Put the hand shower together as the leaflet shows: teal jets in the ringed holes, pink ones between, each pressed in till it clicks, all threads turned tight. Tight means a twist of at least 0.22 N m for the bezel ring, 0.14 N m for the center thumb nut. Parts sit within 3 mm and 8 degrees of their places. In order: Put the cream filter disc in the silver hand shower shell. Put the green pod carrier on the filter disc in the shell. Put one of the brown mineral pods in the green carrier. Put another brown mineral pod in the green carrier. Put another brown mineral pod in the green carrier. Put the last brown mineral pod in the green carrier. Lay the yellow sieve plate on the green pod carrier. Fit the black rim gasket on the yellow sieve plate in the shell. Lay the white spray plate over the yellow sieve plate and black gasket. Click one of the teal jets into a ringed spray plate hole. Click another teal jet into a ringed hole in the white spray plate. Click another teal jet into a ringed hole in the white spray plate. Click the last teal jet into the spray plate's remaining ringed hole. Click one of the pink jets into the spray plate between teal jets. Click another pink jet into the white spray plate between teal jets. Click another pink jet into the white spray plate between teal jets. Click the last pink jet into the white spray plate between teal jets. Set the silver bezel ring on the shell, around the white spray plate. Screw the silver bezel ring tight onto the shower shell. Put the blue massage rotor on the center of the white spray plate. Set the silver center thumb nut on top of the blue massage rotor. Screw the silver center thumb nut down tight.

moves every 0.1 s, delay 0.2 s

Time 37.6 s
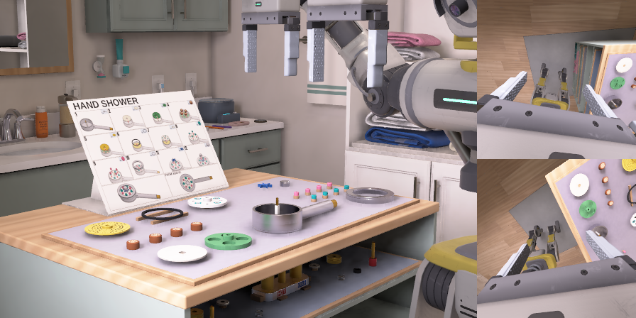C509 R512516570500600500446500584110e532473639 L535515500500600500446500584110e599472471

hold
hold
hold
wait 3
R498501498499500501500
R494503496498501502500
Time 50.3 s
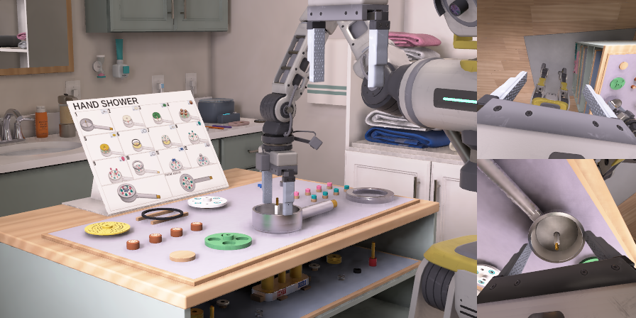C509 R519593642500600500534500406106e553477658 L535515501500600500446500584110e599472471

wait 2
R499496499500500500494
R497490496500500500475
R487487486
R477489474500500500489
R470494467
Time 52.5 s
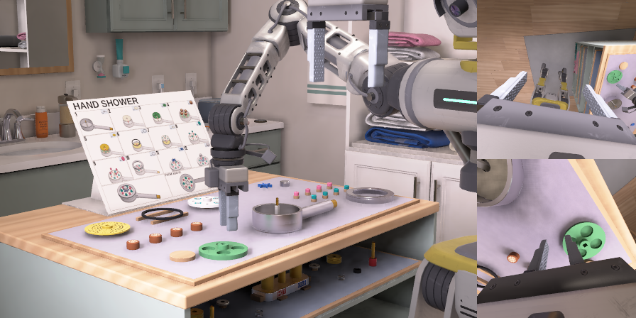C509 R493596612500600500534500406033e527493654 L535515501500600500446500584110e599472471

R498486487500500501500
R496487477
R495498472
R495510474
R497514484
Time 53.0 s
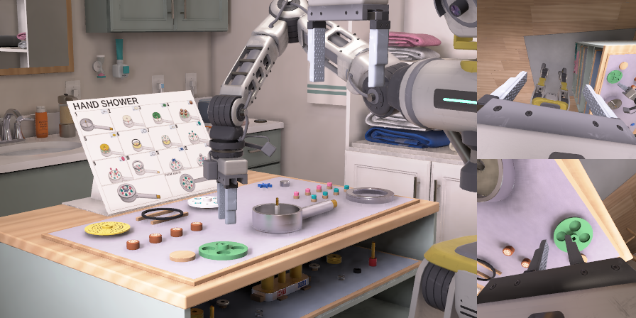C509 R492591605499600500534500406033e526491652 L535515501500600500446500584110e599472471

R499512495
R500506500
hold
hold
R500503496
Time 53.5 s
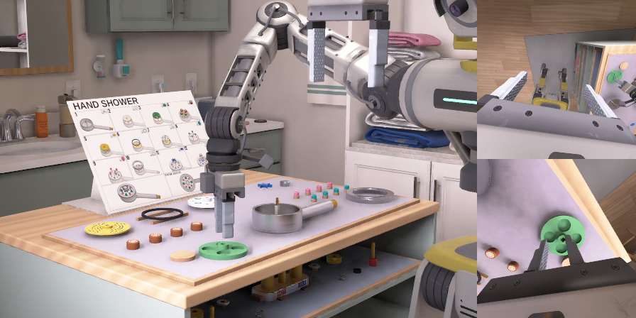C509 R491596599500600500534500406033e519495647 L535515501500600500446500584110e599472471

R499506493
R498508492
R499509493
R500509496
R500507498
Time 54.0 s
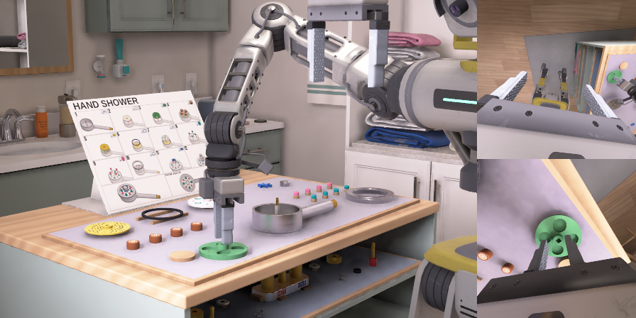C509 R491599596500600500534500406033e517495644 L535515501500600500446500584110e599472471

R500504500
hold
hold
R500500500500500500477
hold
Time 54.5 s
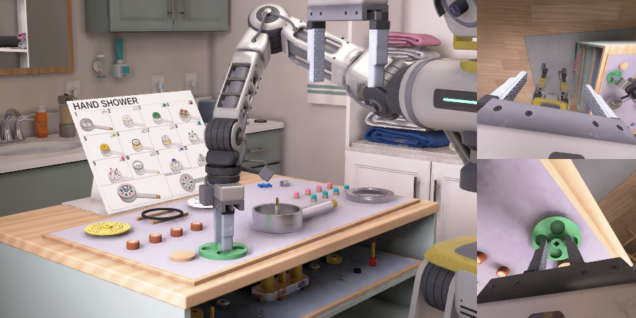C509 R491601596500600500534500406033e515497642 L535515501500600500446500584110e599472471

hold
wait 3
R500494500
R501487501
R503475505
R507466510
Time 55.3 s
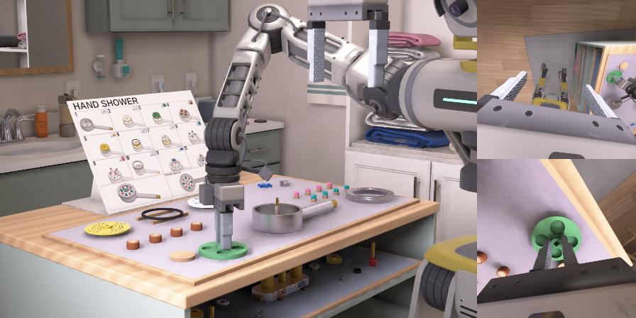C509 R491600596499600500534500406020e515496643 L535515501500600500446500584110e599472471

R513465520e532484523
R519470529e539481523
R523479536500499499500e543479520
R525487540
R526493541
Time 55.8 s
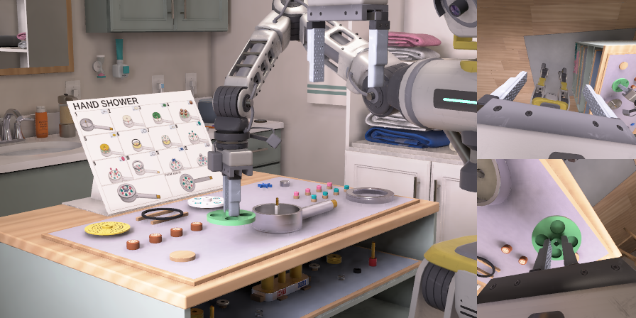C509 R496585604499600499534500406020e530489654 L535515501500600500446500584110e599472471

R527497542
R527500542
R526501542
R525501539
R522502535501500500500
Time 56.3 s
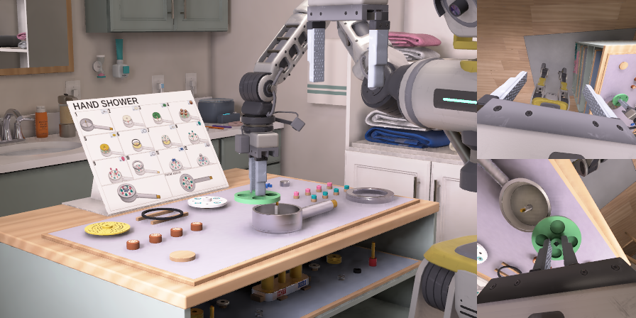C509 R510581626500600499534499406020e553479659 L535515501500600500446500584110e599472471

R515504524
R508505514
R503504506
hold
hold
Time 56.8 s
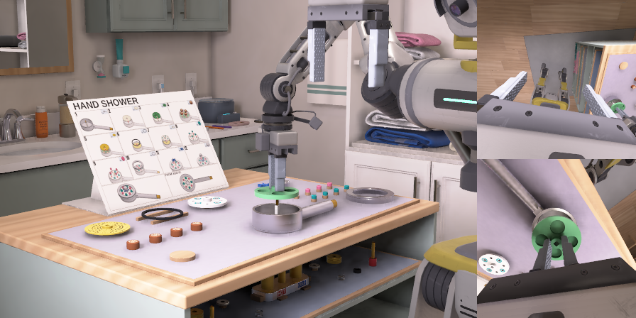C509 R519583641500600500535500406020e566476660 L535515501500600500446500584110e599472471

hold
R501503500
R501507500500501500500
R500511500
R500512500
R500511500
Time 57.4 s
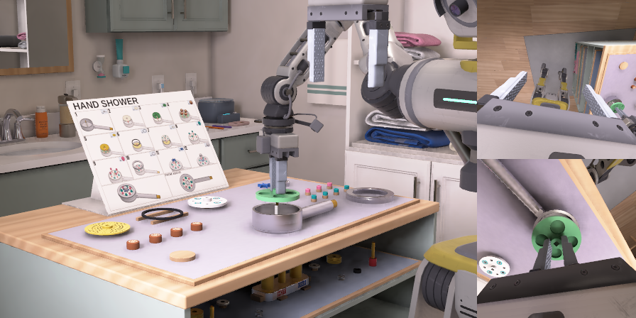C509 R520585642500600500534500406020e565476660 L535515501500600500446500584110e599472471

R500509500
R500508500
R500507500
hold
hold
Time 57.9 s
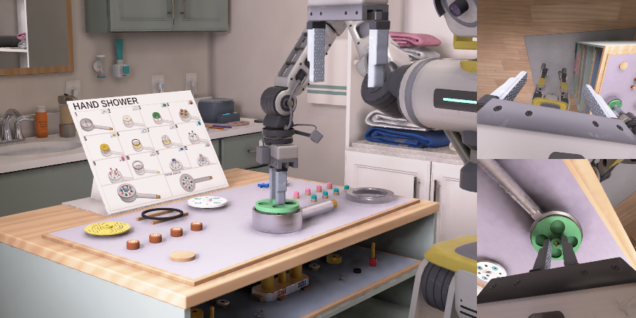C509 R520590642500600500534500406020e560478661 L535515501500600500446500584110e599472471

hold
R500504500
R500509500
R500514500
R500516500
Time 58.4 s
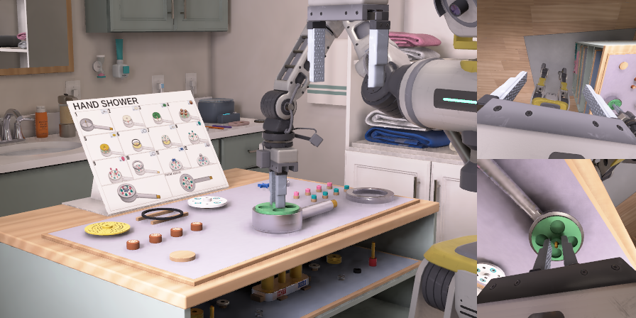C509 R520592642500600500534500406020e558479661 L535515501500600500446500584110e599472471

R500513500
R500508500
hold
hold
hold
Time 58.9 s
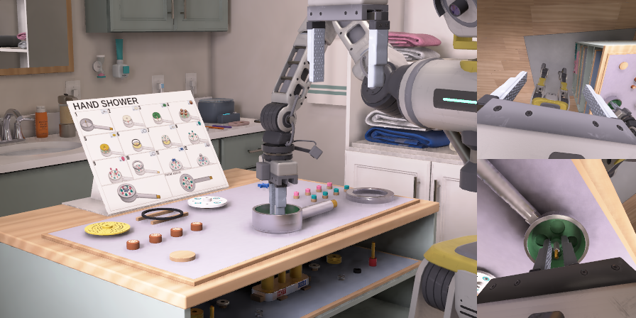C509 R520599642500600500534500406020e552483662 L535515501500600500446500584110e599472471

R500500500500500500510
R500500500500500500506
hold
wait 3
R500494499
R500487499
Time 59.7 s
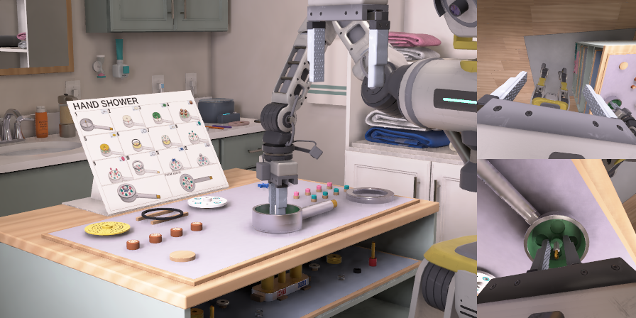C509 R520599642500600500534500406026e552483662 L535515501500600500446500584110e599472471

R498480500
R493477500500501500503
R477483498500503500500
R460492497500503500500
R451499495500503499500
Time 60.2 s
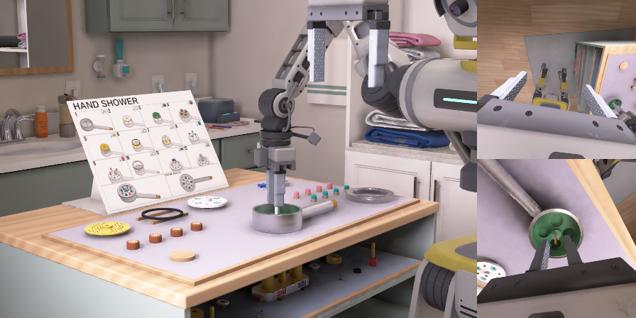C509 R517590641500600500532500405029e558479661 L535515501500600500446500584110e599472471

R448502495500503499503
R447503494500503500500
R448504495500504501504
R451507495500505501500
R457511496500505501500
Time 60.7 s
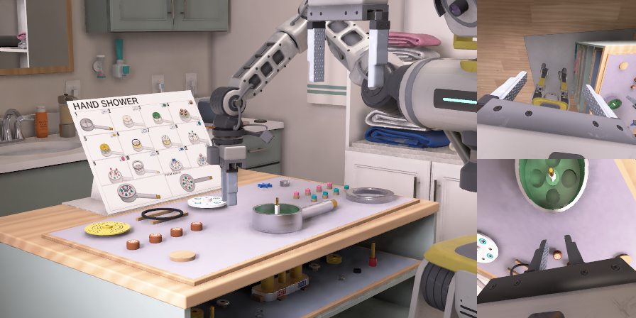C509 R490590638501600500527500404036e544490664 L535515501500600500446500584110e599472471

R473514498500504501500
R489515499
R498509500500501501500
hold
hold
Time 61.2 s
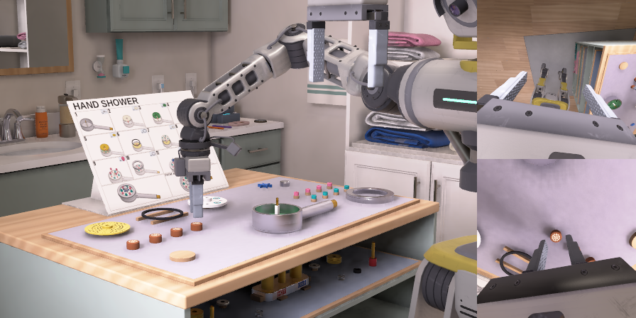C509 R475596637500600500520500402036e532506664 L535515501500600500446500584110e599472471

R500500500
R500501500
R500504500
R501508501501500499500
R501510501
R500511500
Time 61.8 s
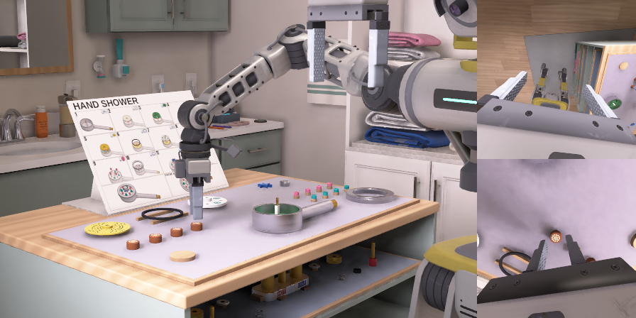C509 R475597637500600500520500402036e532506664 L535515501500600500446500584110e599472471

R500509500
R500507500
R500504500
hold
hold
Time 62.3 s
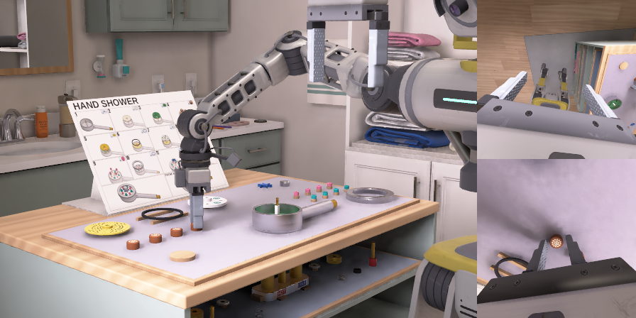C509 R476602637501600500520500402036e531510664 L535515501500600500446500584110e599472471

R500500500500500500484
hold
hold
R500500500500500500493
hold
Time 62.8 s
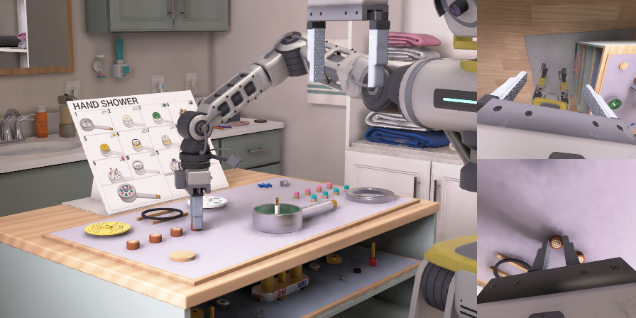C509 R476602637501600500520500402024e531510664 L535515501500600500446500584110e599472471

hold
R500494500
R502486500500501500500
R509476501500503500500
R519470502500505500500
R532474503500505500500
R543482505500504500500
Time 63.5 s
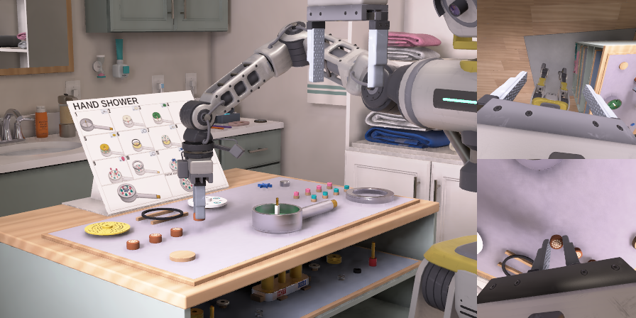C509 R478595637500600501517501401024e533505664 L535515501500600500446500584110e599472471

R548491506500504500500
R549497505499504499500
R546501504499503499500
R541503504500503499500e523484496
R529505503500503500500
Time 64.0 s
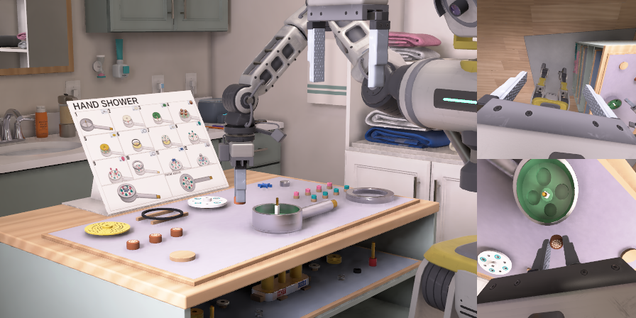C509 R502588640500600500509500400024e548485662 L535515501500600500446500584110e599472471

R516506502500502500500
R506504501
R502502500500501499500
R500500500
hold
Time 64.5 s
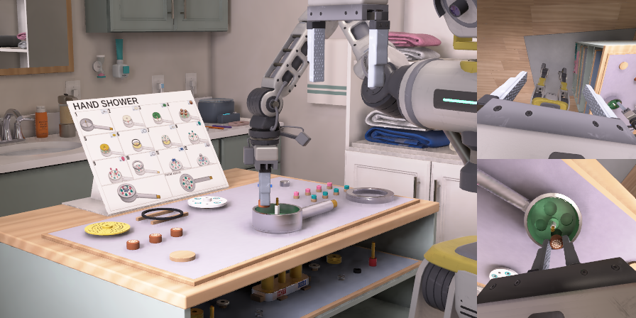C509 R512590641500600500505500400024e554480661 L535515501500600500446500584110e599472471

R500501500
R500507500
R500513500
R500516500
R500516500
R500513500501500501500
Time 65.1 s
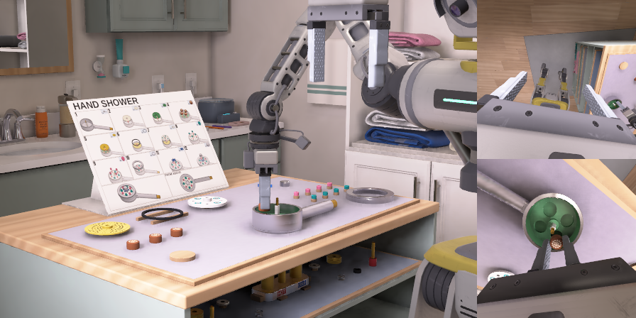C509 R512593641501600500505500400024e552481661 L535515501500600500446500584110e599472471

R500509500
hold
R500501500
hold
hold
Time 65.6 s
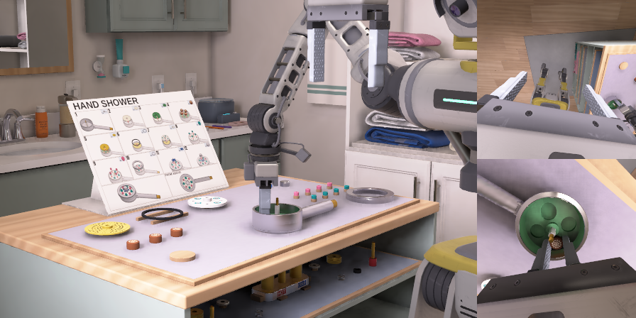C509 R513599641500600501505501400024e547484661 L535515501500600500446500584110e599472471

R500501501500500500510
R500501501500500500506
R500500500
hold
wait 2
R500494500
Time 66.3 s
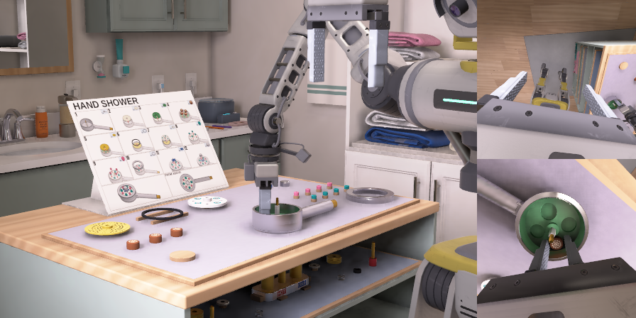C509 R513599641500600501505501400030e547484661 L535515501500600500446500584110e599472471

R499487500
R498482499
R493481496499500500503
R480485488
R466490481
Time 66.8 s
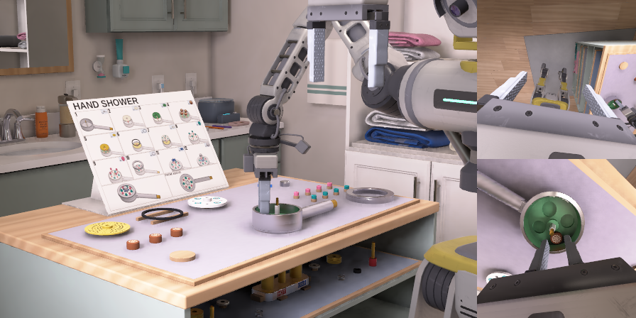C509 R512593641500600501505501400030e551481661 L535515501500600500446500584110e599472471

R458495477
R455498475
R455499475500500500500
R456499475
R461500478
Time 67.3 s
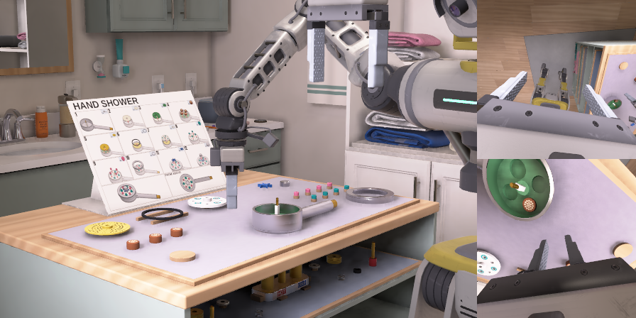C509 R492589630500600500505500400033e542488661 L535515501500600500446500584110e599472471

R466500481500499500500e478545504
R470500483e482559506
R477500487500500501500e487547502
R484500493500501501500e489520495
R487499494e489493490
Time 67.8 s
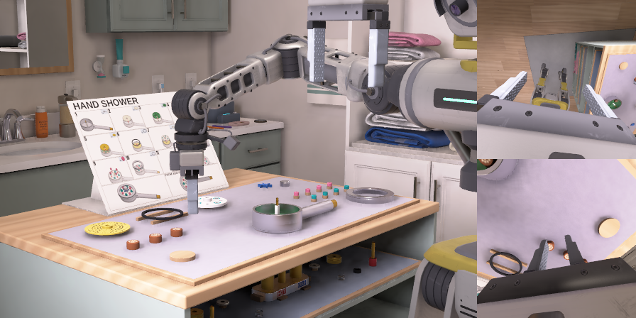C509 R474589619501600500506500400033e528512663 L535515501500600500446500584110e599472471

R487499492
R486500491
R487500492
R486500492500500500503e487483481
R476501487
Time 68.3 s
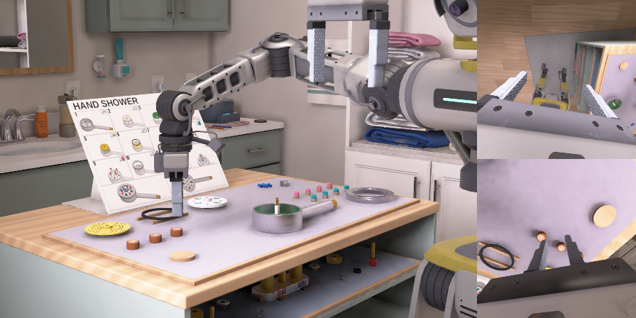C509 R467589615500600500505500400033e521511657 L535515501500600500446500584110e599472471

R463502480
R459507477
R461511478
R474513485
R489514494
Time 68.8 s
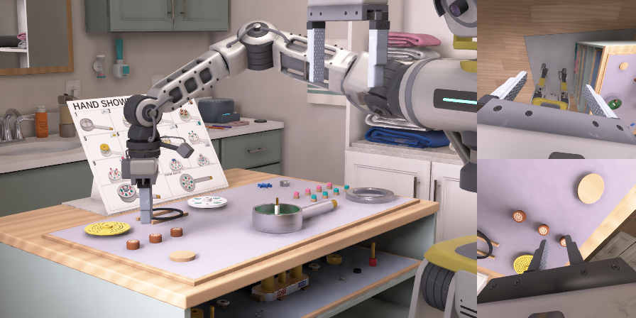C509 R450592606501600501505501400036e509505639 L535515500500600500446500584110e599472471

R498509500
R500504501
hold
hold
hold
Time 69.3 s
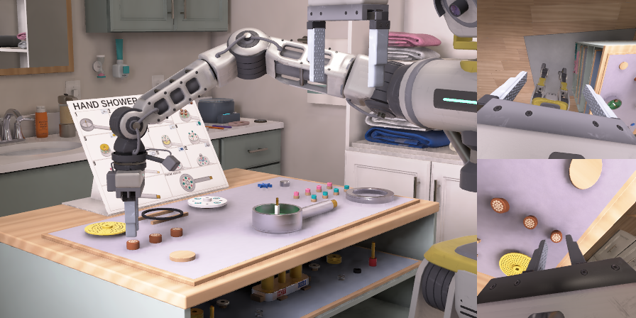C509 R446596603501600501505501400036e504509630 L535515501500600500446500584110e599472471

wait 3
R501499501
hold
R500500500
hold
R500502500
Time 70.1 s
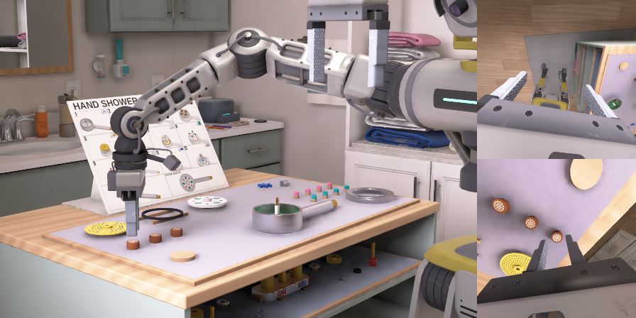C509 R446596603500600500505500400036e504509630 L535515501500600500446500584110e599472471

R500505500
R500509500499500501500
R500511500e498501496
R501511501500500500500e497500493
R500508500e496502493
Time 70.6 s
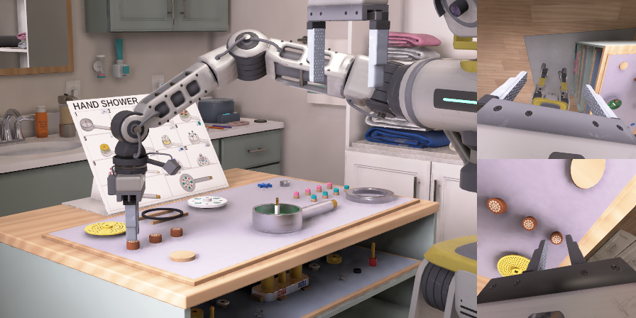C509 R446599603500600500505500400036e504510630 L535515501500600500446500584110e599472471

R500506500e498501496
R500503500
R500501500
hold
R500500500500500500484
hold
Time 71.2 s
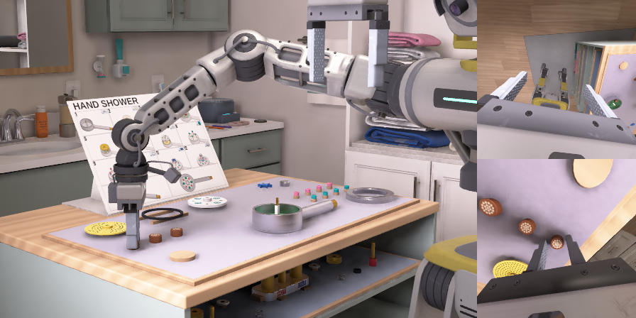C509 R446602603500600500505500400036e503510628 L535515501500600500446500584110e599472471

R500500500500500500493
hold
R500500500
R500500500500500500504
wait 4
R500493500
R502485501
R509473504
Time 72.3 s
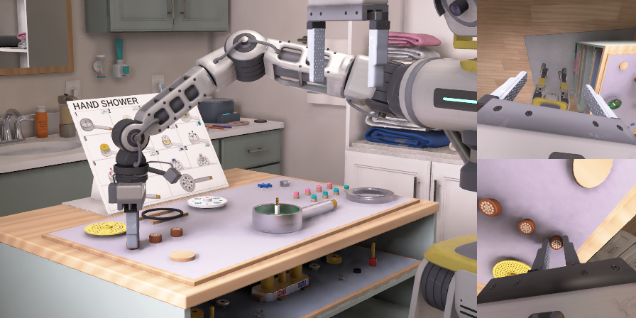C509 R446602603500600500505500400024e503510628 L535515501500600500446500584110e599472471

R517465508
R528466514
R537473518
R542481520
R543488520e533493536
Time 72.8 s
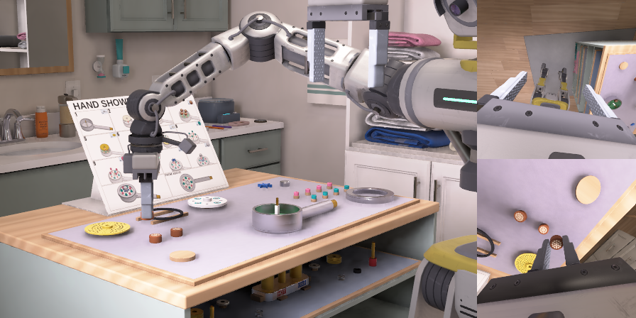C509 R455587608499600500505500400024e510500638 L535515501500600500446500584110e599472471

R545494520e534487528
R547496521e535481521
R548498523e537479518
R549500524e538479514
R549500524
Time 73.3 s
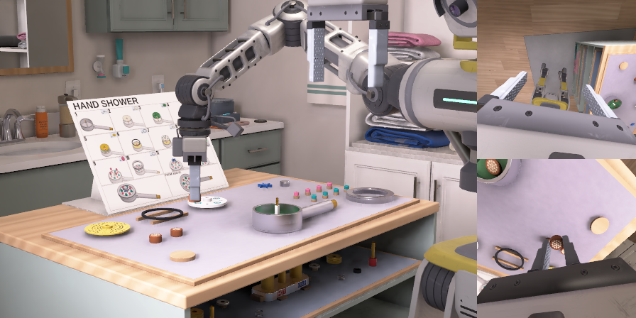C509 R479582619499600499505499400024e528493656 L535515501500600500446500584110e599472471

R549500523
R548500523
R548500523
R548499523
R547500522e544487497
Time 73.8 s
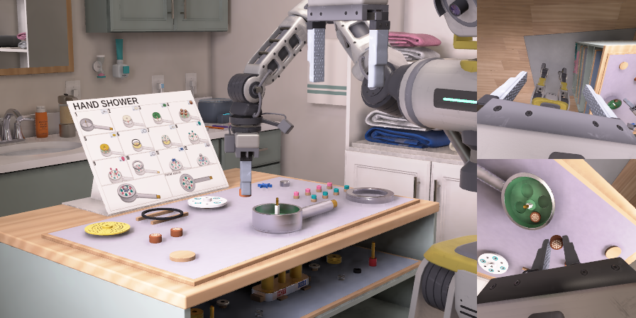C509 R505582631499600500505500400024e549481660 L535515501500600500446500584110e599472471

R541508519e533495500
R532518515
R519521510
R508518504
R501510501
